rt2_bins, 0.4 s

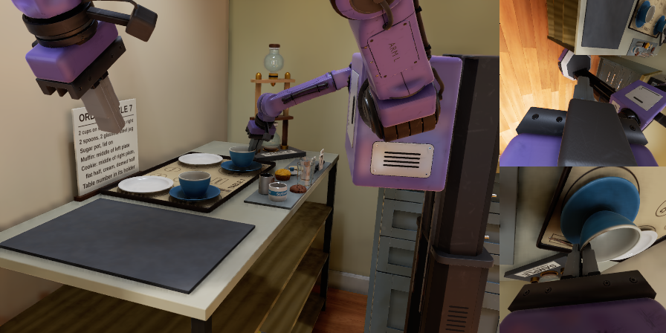R 437 -620 80, 32 -36 -88, 85 52 10, 8. L 458 481 368, -7 -53 -85, -22 -82 53, 0. Base. Camera 201 1000 464, 15 -95 -26, -99 -16 2

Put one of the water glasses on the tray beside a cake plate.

0 128 127 125 128 129 128 181 128 128 128 128 128 128 254 128 128 128
